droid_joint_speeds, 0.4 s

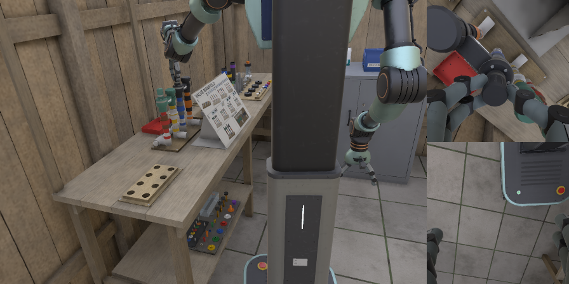R joints -40 0 92 0 -52 -90, 119 -236 750, 0 0 -100, 0 100 0, 126, tips 0 -75 146, 12 74 147, -12 74 147. L joints 37 35 62 28 -103 12, 553 523 1087, 1 1 -100, -88 -47 -1, 17, tips 0 16 144, 12 -19 146, -12 -16 145. Torso joints 918. Base. Camera -932 138 1451, 89 14 -43, 11 -99 -8

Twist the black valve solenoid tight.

[0.00, 0.00, 0.00, 0.00, 0.00, 0.00, 0.00, 0.000, 0.000, 0.000, 0.000, 0.000, 0.000, 0.000, 0.000, 0.000, 0.01, 0.01, -0.03, 0.00, 0.02, -2.16, 0.98, 0.000, 0.000, 0.000, 0.000, 0.000, 0.000, 0.000, 0.000, 0.000, 0.000, 0.000, 0.000, 0.000]
